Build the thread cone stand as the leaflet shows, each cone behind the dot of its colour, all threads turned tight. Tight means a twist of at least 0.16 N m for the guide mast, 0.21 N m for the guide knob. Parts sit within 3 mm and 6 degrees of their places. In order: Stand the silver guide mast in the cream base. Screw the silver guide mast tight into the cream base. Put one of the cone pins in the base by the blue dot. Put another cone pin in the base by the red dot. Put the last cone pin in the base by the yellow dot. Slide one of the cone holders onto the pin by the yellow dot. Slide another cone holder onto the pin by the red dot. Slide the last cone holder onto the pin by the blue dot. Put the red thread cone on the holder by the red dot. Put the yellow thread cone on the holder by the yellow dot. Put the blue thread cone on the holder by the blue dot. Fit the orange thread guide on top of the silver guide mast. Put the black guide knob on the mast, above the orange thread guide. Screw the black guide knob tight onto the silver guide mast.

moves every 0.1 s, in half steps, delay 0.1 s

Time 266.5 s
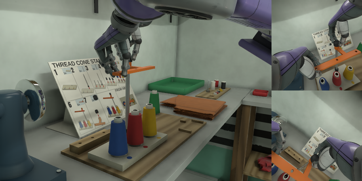C512 R494515447500600500413500549023t515528624i524566626m505565625r490544555e569459488 L488523413517595526583500444016t515469624i524439625m507439625r490457556e513483312

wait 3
Rt504513497i499492498m500495498
Rt500501500i500499500m500499500
Rt500499500i500501500m500501500
Rt501499500i499502500m500502500
Rt501499500i499502500m500502500
Rt501498500i500503500m500502500
Rt500495500i500503500m501504500r500498504
Rt500496500m501504500r500499505
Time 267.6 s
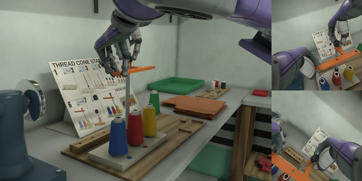C512 R494515446500600500413500550030t515525624i523571626m505569625r490543556e569459487 L488523413517595526583500444016t515469624i524439625m507439625r490457556e513483312

Rt500498500m501502500r500499505
Rr500499505
Ri500499500r500499505
Rr500499504
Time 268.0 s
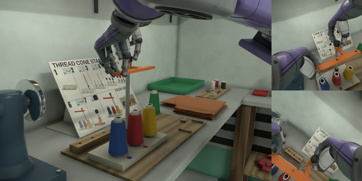C512 R494515446500600500413500550034t515522624i523571626m506571625r490541563e569459487 L489523413517595526583500444016t515469624i524439625m507439625r490457556e513483312

hold
Rr500499501
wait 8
R498500501500490500500
R498500501500476500500e512502516
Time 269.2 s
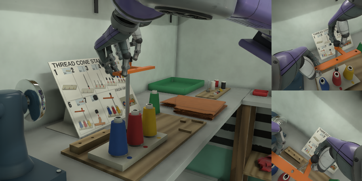C512 R494515446500600500413500549033t515522624i523570626m506571625r490540566e569459488 L489523413517595526583500444016t515469624i524439625m507439625r490457556e513483312

R499502503500458500500
R501502502500442500500
R499500503500436500500
R499500503499436498500e522526536
